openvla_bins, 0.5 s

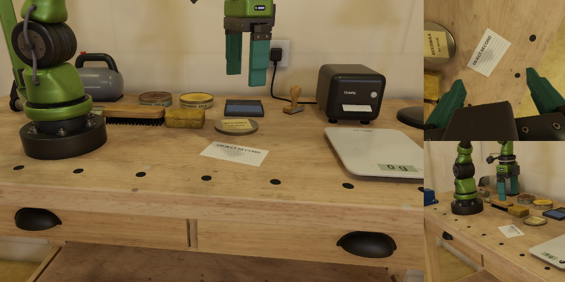R 59 -123 545, 1 92 40, 31 38 -87, 94. Camera 275, -1 -92 -40

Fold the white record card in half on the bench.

120 162 154 128 192 156 255
